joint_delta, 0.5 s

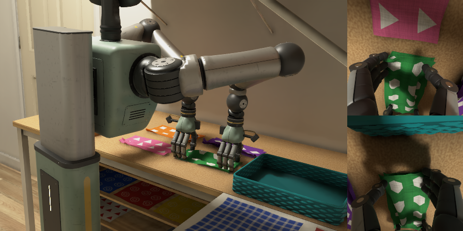R joints 105 38 -120 116 -67 3 -27, 454 -190 798, -2 0 -100, -98 -22 2, 79, tips 0 -49 145, 23 45 147, 0 47 147, -23 45 147. L joints 107 7 -119 113 -59 7 26, 405 1 798, -2 0 -100, 98 22 -2, 77, tips 0 48 145, 23 -45 147, 0 -47 147, -23 -46 146. Torso joints 646. Base. Camera -648 -1022 1373, 66 69 -28, 73 -69 3

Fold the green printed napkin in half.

R500501500501500501500481t500512500i500493500m500494500r500493500 L498500500499500501499473t500487500i500507500m500507500r500506500 B500500500
